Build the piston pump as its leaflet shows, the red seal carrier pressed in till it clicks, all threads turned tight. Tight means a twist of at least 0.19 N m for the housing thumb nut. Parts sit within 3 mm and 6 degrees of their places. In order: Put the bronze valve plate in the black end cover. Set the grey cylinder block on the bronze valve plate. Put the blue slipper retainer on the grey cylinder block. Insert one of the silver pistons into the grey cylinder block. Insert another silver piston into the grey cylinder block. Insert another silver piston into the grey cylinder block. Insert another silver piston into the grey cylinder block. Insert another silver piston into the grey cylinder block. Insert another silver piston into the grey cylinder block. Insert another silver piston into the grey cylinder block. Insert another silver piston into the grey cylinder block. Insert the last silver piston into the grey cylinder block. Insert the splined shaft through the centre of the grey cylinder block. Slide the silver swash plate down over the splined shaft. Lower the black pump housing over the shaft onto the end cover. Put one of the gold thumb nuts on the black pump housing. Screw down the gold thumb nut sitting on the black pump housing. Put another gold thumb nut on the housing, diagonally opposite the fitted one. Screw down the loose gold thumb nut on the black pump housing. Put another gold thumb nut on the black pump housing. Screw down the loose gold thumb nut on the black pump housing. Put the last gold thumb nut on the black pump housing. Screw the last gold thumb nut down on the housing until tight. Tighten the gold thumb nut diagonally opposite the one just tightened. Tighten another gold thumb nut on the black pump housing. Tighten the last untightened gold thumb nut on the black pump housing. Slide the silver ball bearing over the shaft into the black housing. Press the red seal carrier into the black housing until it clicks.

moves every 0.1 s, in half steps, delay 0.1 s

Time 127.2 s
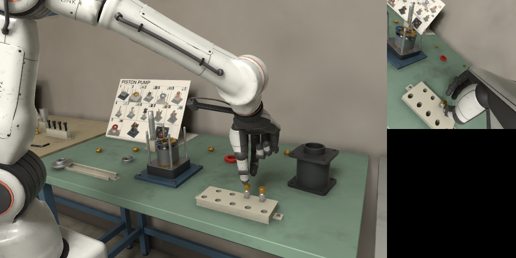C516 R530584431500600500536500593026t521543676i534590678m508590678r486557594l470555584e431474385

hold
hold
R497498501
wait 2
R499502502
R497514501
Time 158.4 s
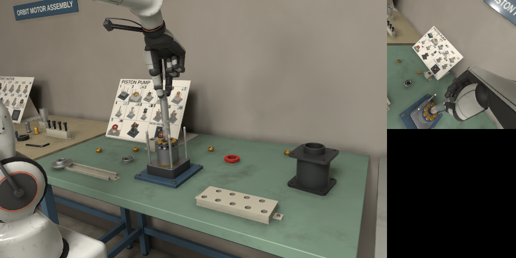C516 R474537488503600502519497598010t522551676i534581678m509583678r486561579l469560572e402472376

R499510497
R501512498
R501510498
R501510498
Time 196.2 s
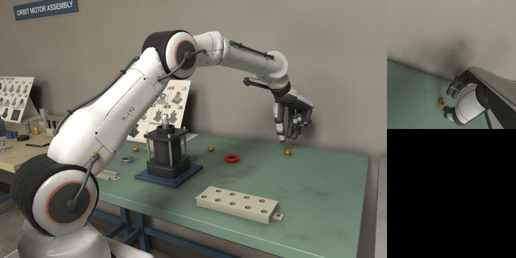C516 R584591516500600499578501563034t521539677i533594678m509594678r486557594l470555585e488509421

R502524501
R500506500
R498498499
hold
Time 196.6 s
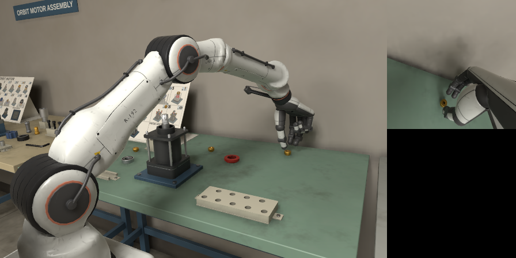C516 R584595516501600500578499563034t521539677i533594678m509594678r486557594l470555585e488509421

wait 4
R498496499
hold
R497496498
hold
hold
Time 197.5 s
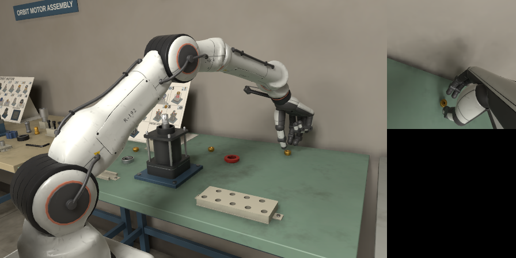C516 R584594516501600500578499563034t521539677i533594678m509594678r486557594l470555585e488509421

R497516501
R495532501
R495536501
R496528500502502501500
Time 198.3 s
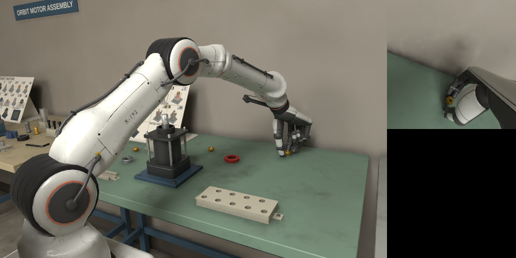C516 R583603517501600501578499562034t521539677i533594678m509594678r486557594l470555585e489511422

hold
Rt501502500i500496500m500497500
Rt501505500i500494500m500495500
Ri500494500m500495500
Ri500494500m500495500
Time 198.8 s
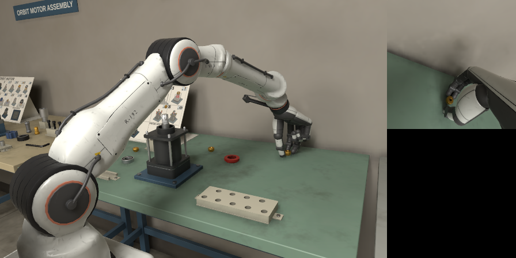C516 R583603517500600500578500562027t521540677i533588678m509590678r486557594l470555585e489511422

Rt500506500i500494500m500495500
R500508500i500493500m500494500
Rt500506500i500493500m500494500
Rt501508499i500493499m500494499
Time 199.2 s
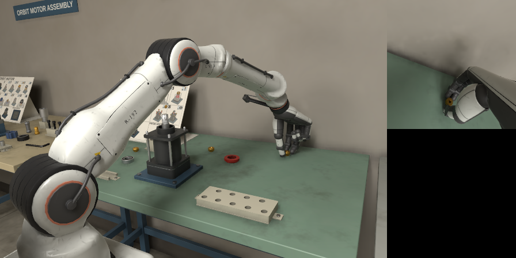C516 R583602517500600500578500562019t521542678i534581679m509584678r486557594l470555585e489511422

Rt501505499i500497499m500499499
Rt502512497i499496498m499497498r500500498l501500499
Rt502520494i498493497m499494497r500500496l501501496
Rt503525492i498490496m499491496r500500496
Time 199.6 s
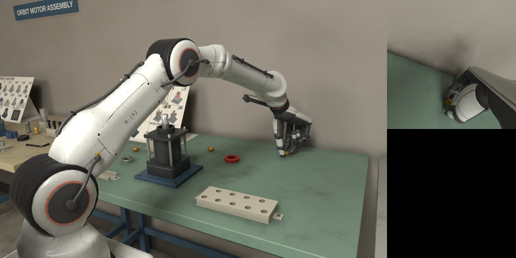C516 R583603517500600500578500562016t521544677i534579678m509582678r486557592l470556583e489511422

R499506497t503523493r500500496l501501496
R499494497m500490496r500500496l501501496
R497480498r500501496
R489464496t502521494r500501496l500501497
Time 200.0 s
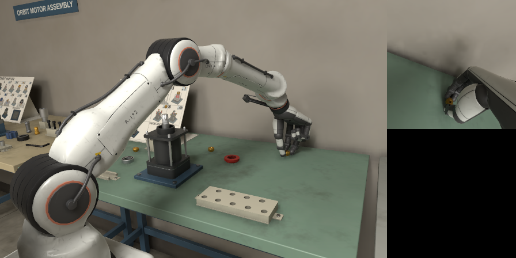C516 R583601517500600500578500562014t521545677i534579678m509583678r486557587l470557578e488510422

R478454490r500501496l500501497
R460448481
R443446475r500501496l500501497
R425446470497502501500
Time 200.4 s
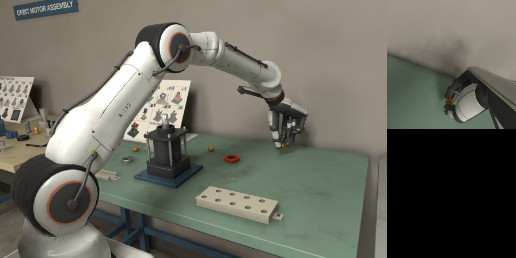C516 R574591514501600501579498562014t521545677i534579678m509583678r486558583l470558575e481499417

R416450465497502501500
R411454462499502502500r499502498l500501499
R408458460499502502500
R405462460498502503500
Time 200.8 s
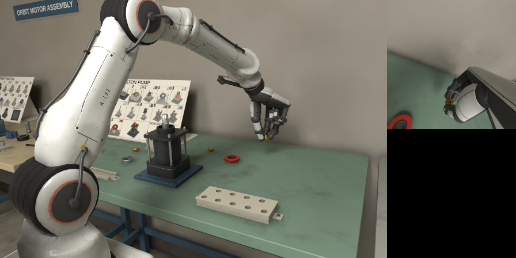C516 R556581506502600502580497560014t521545677i534579678m509583678r486560580l469560573e467485406

R405464460496502502500
R403466459496502502500
R405468460498502503500
R405470460498502503500
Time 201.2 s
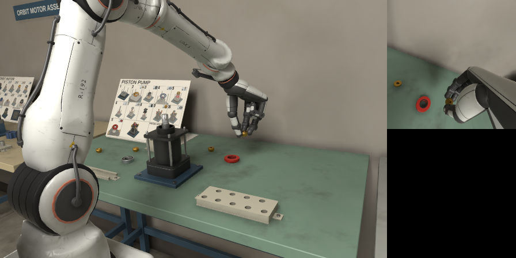C516 R535574497502600502581497559014t521545677i534579678m509583678r486560580l469560573e453476393

R406470458496502502500
R406470458496502502500
R406470458498502503500
R404468457498502503500
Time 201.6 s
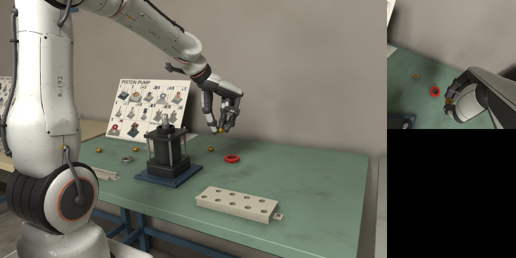C516 R514568488502600502582497557014t521545677i534579678m509583678r486560580l469560573e441472378

R406468458498502503500
R403468459497502505500
R405470460497502505500
R413474463496502502500
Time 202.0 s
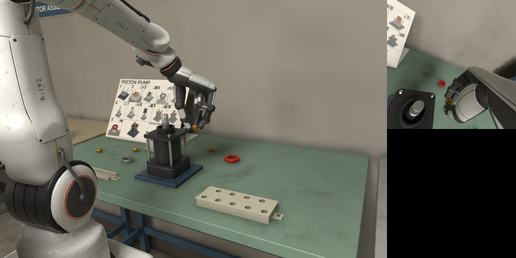C516 R494561480502600502583498556014t521545677i534579678m509583678r486560580l469560573e434472362

R424480467
R438488475
R451496480497500505500
R469508486
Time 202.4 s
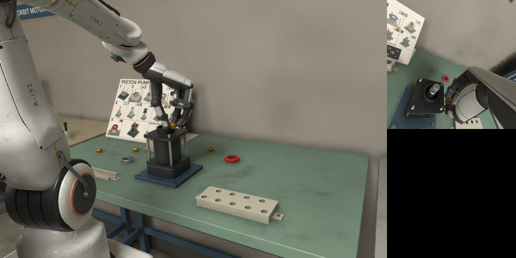C516 R480559474502600501584498555014t521545677i534579678m509583678r486560580l469560573e433473352

R482516492
R492514498
hold
hold
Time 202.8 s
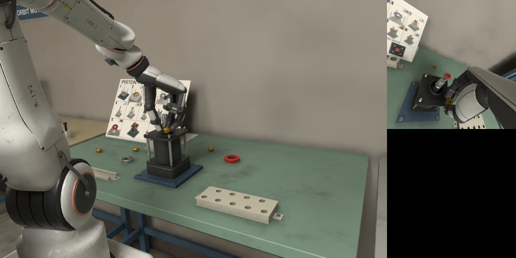C516 R477561473500600501584499555014t521545677i534579678m509583678r486560580l469560573e433473351

hold
Rt504521494i497489496r500501499
hold
R503500499
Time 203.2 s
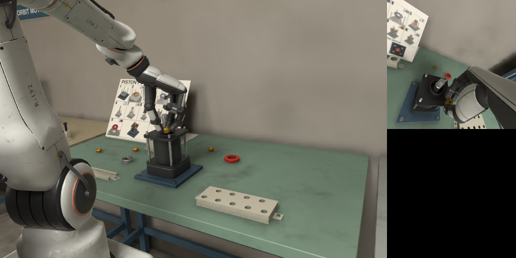C516 R477561473500600500583500555014t521545677i534579678m509583678r486561579l469560572e433473352

hold
hold
Rt502515496i498492497m499493497
hold
hold
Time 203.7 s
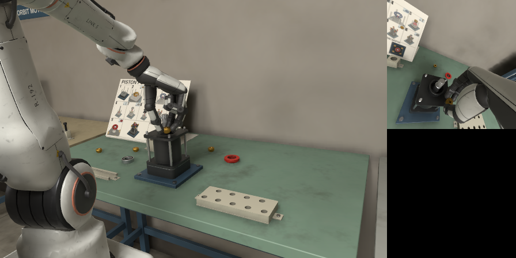C516 R477561473500600500583500555015t521545677i534579678m509582678r486561579l469560572e433473352

R503500499499500497500
R505502503
R507502504498500496500
R507502504499500495500
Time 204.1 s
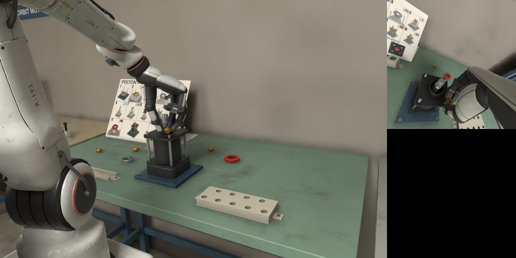C516 R478562474502600500583499555015t521545677i534580678m509582678r486561579l469560572e433473353

R502504501
R498508499
R498508499
R500506500
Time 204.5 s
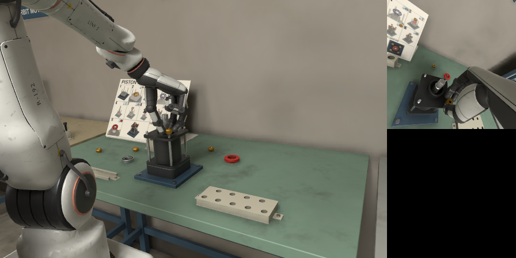C516 R478563474504600499583497555015t521545677i534580678m509582678r486561579l469560572e434473354

R504502498
R506502497
hold
R501502498t501517495
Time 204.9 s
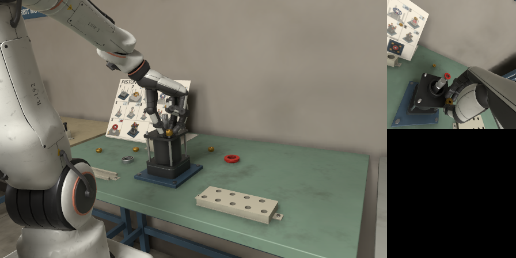C516 R479564474504600500583497555015t521545677i534579678m509582678r486561579l469560572e434473354

R501504498t501519495i498491497m500492496
R501506498t501521494i498490497m500491496
R501506498t501522493i498489496m500490495
R502504497500502500500
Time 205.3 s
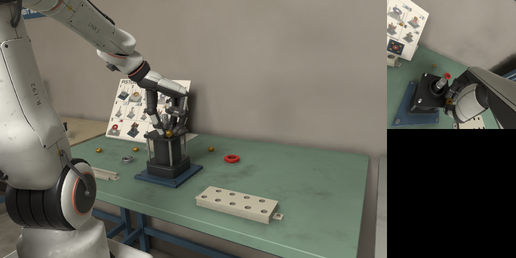C516 R479565474504600500583497555015t521545677i534579678m509582678r486561579l469560572e434473354

R502504497500514500500
R502504497500528500500
R504502498498532499500
R502504497497534501500
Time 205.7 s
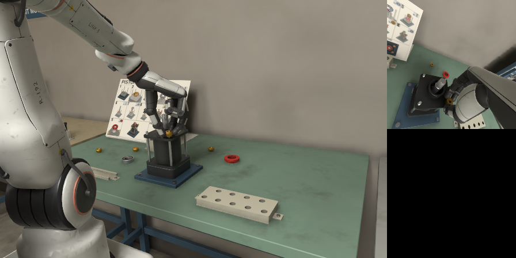C516 R479565474504600500590497543014t521545677i534579678m510582677r486561579l469560572e435472358

R502504497499534502500
R503504495500536500500
R503504495498536499500
R502504497497532501500
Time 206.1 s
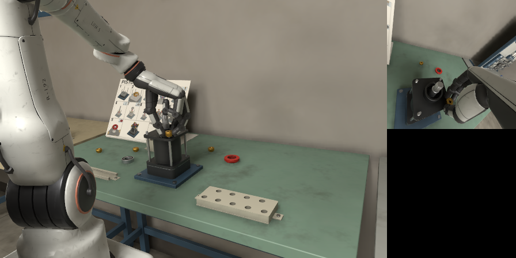C516 R479565474503600500598497518014t521545677i534579678m510582677r486561579l469560572e436471366

R502504497497520501500
hold
hold
Rt502516496i498492498m499493497
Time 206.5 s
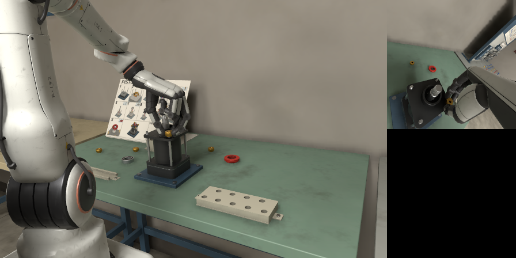C516 R479565474503600498600497506014t520545677i534579678m509582677r486561579l469560572e436471369

Rt501506499i499497499m500497499
Rt500499500i500501500m500501500
R501504494t500499500m500501500
Rt500499500i500502500m500502500
Rt500498500i500502500m500503500
Rt500495499i500507499m500506500r500499502l500499502
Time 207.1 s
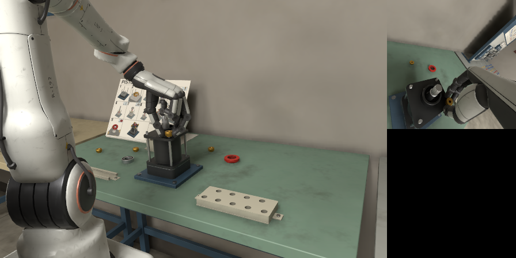C516 R479565474503600498600497506019t520542677i534582678m510584678r486561579l469560572e436471369

Ri500511499l500500504
Rt501499499i499510499m500504500r500497509l500498505
Rt501503500i499504500r500498506l501497508
Rr500499504
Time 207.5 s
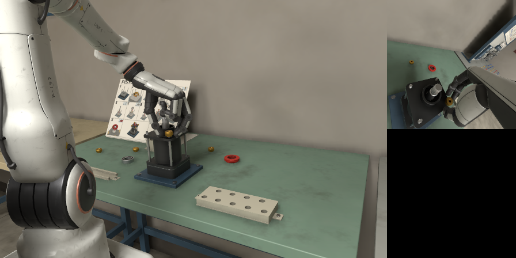C516 R479565473503600498600497506031t521539676i534592677m510590678r486558585l468558577e436471369

R498496499502500504500i500498501r500500503l501499503
R496494495504500505500m499500500l501500502
R502496478t500501500r500500503l501500502
R509498466502500501500r500500503
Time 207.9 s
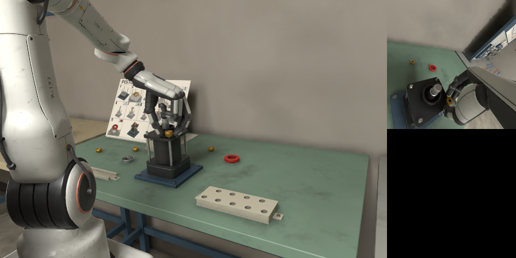C516 R478565473501600500600499506028t521541676i534591678m509591678r486558589l469556582e436471366

R520498482r500500503l501499502
R525498508r500500503
R516500524r500499502
R503500527
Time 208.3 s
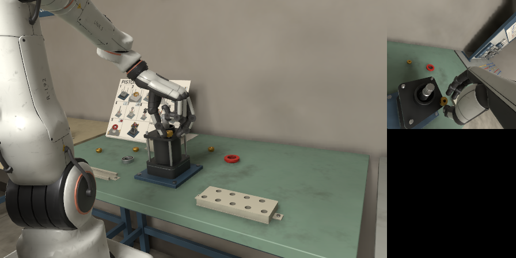C516 R482565471500600500600500506030t518539677i534591678m509591678r486558593l470555585e436471366

R501500526t506504500
R503500527t509507500
R491498523t510510499
R476498516t509514498
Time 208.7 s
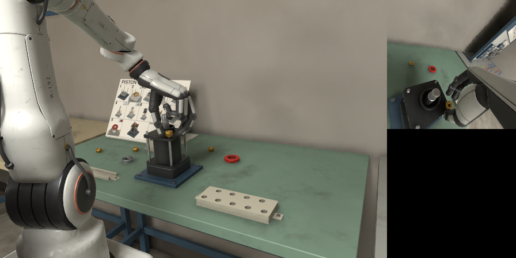C516 R481565476500600499600500506035t519534678i534591678m509591678r486557594l470555585e437471371

R466500503t505511498
R463500492t499501500
R474498480t497497501
R486502469t496496501
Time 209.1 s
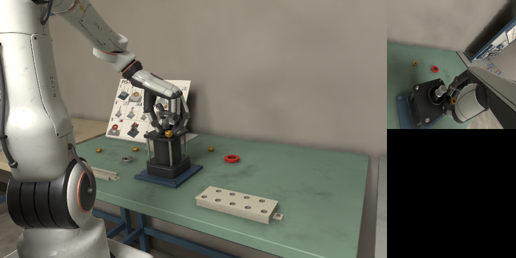C516 R475564477502600500600498506028t524546676i534591678m509599680r486557594l470555585e437471370

R496504460m500488497
R503502460m500487496
R518502469i498492498m500489497
R532502484t500499500i497487498m500498500
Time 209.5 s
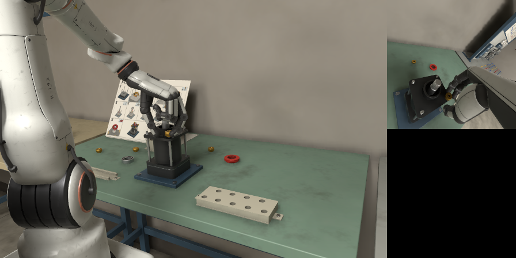C516 R476564470501600501600499507030t522543677i535599680m509588677r486557594l470555585e436471363

R536502502i498490497m500503501
R533500515i499497499
R517500522i500502500
R502498524
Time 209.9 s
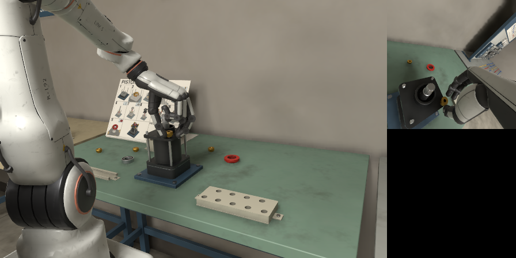C516 R482565471500600500600500506029t519538677i533587677m509590678r486557594l470555585e436471366

R501498526t505505499
R503500527t507507499
R491500523t509511498
R476500516t508514498i501501500
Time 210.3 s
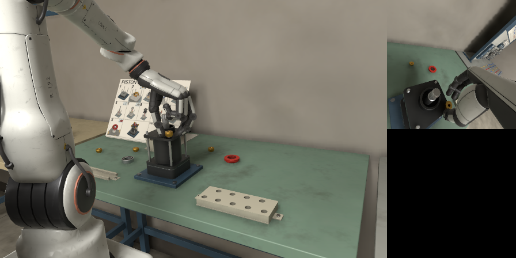C516 R481565476500600499600500506034t519534678i533590678m509590678r486557594l470555585e437471371

R465498505t505511498
R463498492t500501500
R475498479t497497501
R487502467t496496501
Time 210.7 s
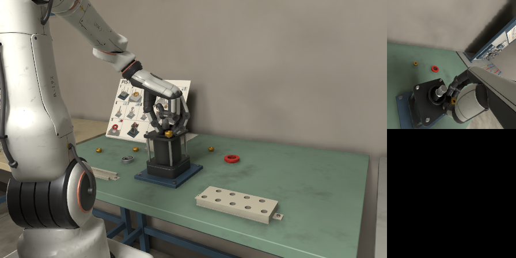C516 R475564477502600500600498506027t525546676i534591678m510599680r486557594l470555585e437471370

R496502460m499488497
R503502463t499498500m499486496
R518504469i497491499m499489497
R531504483i496488498m500498499
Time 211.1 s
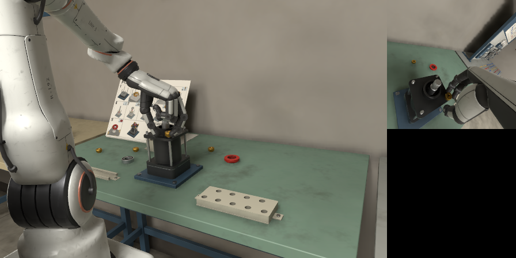C516 R476564470501600501600499507029t521543677i536599679m509588677r486557594l470555585e436471363

R536500502i497489498m500503501
R533498515i499497499m501504501
R517500522i501502500m500503501
R502500524t501502500
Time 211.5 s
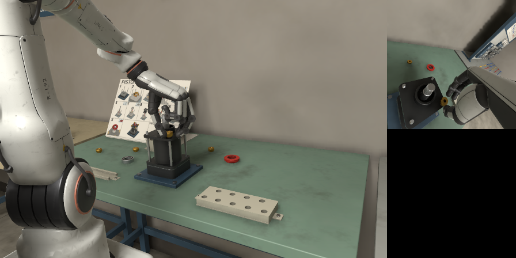C516 R482565471500600500600500506028t519539677i532587677m509590677r486557594l470555585e436471366

R501500526t505505500i501503501
R503500527t508507500
R491500523t509511499
R477498515t508514498
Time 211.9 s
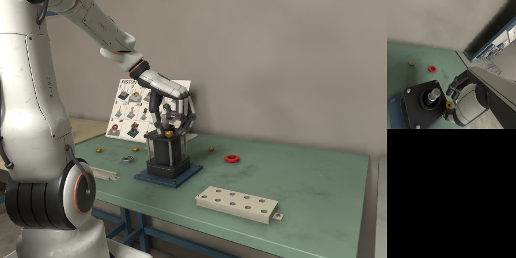C516 R481565476500600499600500506035t520535678i534591678m509590678r486557594l470555585e437471371

R466498503t504511498
R462500489t499501499
R474500478t497496500
R488502470
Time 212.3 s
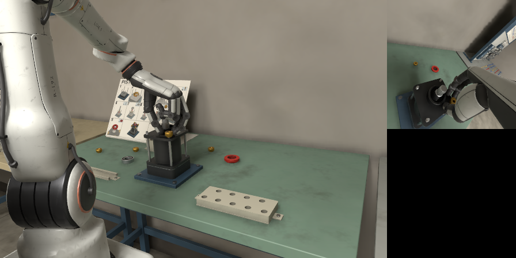C516 R475564476502600500600498506027t524547676i534591678m509599680r486557594l470555585e437471369

R496504463m500488497
R503502460i499497499m500487496
R518502466i498492498m500489496
R532502484i497487498m500498500
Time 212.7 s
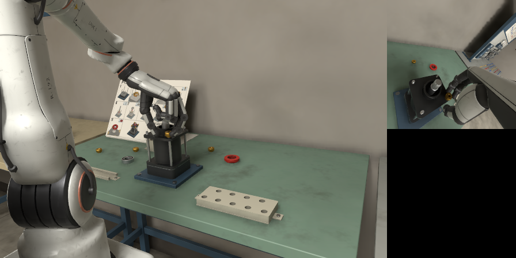C516 R476565470501600501600499507030t522543676i535599680m509588677r486557594l470555585e436471363

R537500504i498489498m500503502
R532500517i500497500
R516500521i501502500
R502500524t501502500i501504501m500501500
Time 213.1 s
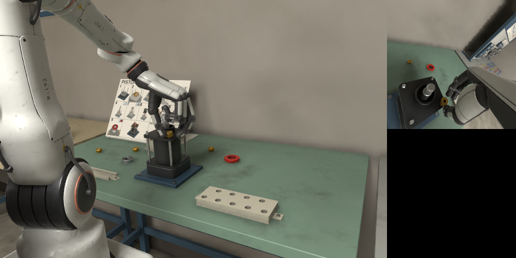C516 R482565471500600500600500506028t518539677i533587678m509590678r486557594l470555585e436471366

R501500526t505505500
R503500527t508507500i500501500
R493500524t509510499
R478500517t509513498
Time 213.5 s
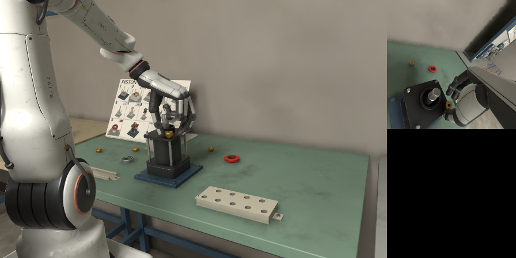C516 R481565476500600500600500506034t519535678i534590678m509591678r486557594l470555585e437471371

R466498503t504510498
R462498489t499501500
R474500478t497497500
R486502469t497496501m499493498
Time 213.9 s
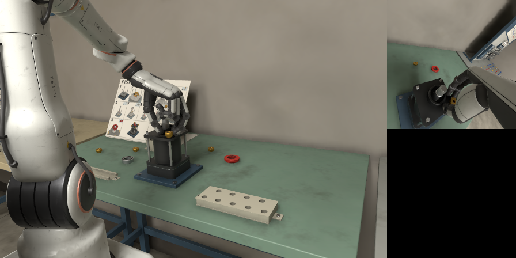C516 R475565477502600500600498506028t524546676i534590678m510599680r486557594l470555585e437471370

R497502461m499488496
R503502460m499486496
R518502469t499500500i498492499m500488496
R532502482i497488498m500498500
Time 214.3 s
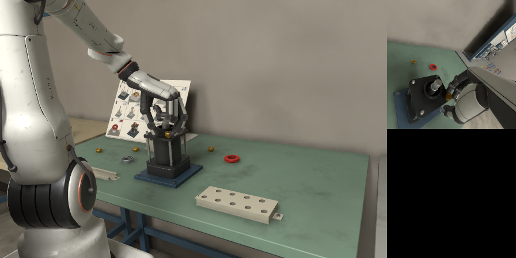C516 R476565470501600501600499507030t522542677i536599680m509588677r486557594l470555585e436471363

R537502501i498490498m500503501
R534500513i499497499
R521500512i500502500m500503501
hold
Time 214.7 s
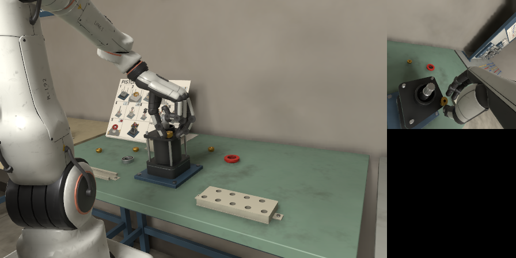C516 R482565470500600500600500506028t519539677i533588677m509590677r486557594l470555585e436471366

Rt504505499
hold
Rt505507499
R500500512
R497500521t506508499
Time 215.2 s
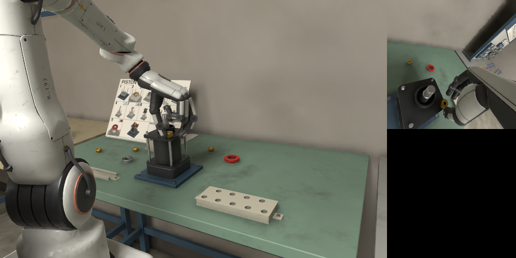C516 R482565471500600500600500506031t518538677i533590678m509590678r486557594l470555585e436471367

R501500526t508509498
R504500528t511510498
R495500525t511513498
R478500517t508516497
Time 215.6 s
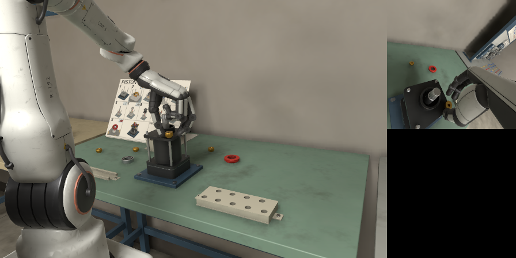C516 R481565476500600500600500506033t523536677i533590678m509590678r486557594l470555585e437471371

R466498503t503512498
R462498489t497499500
R474498478t495494501
R486502469t495493502m500493498
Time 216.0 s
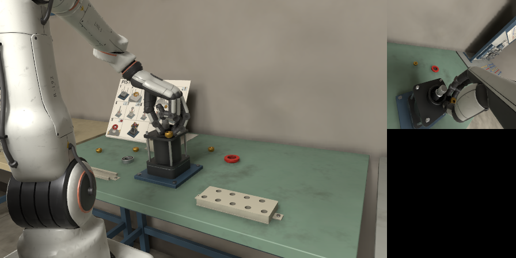C516 R475565477502600500600498506025t526549675i533590678m509599680r486557594l470555585e437471369

R496504463t497495501m500488496
R503502460m500487496
R518502469i498492499m500488496
R532502484i498488498m500497499
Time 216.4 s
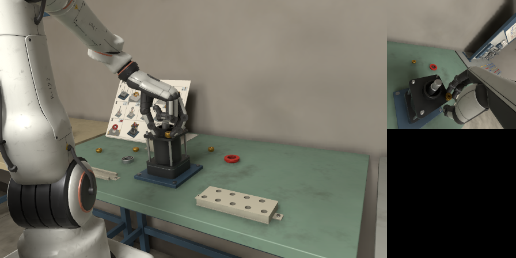C516 R476565470501600501600499506030t522542676i535599679m509588677r486557594l470555585e436471363

R536502502i499490498m500503501
R533500515i500497499
R517500522i500501500
R502498524i500503501
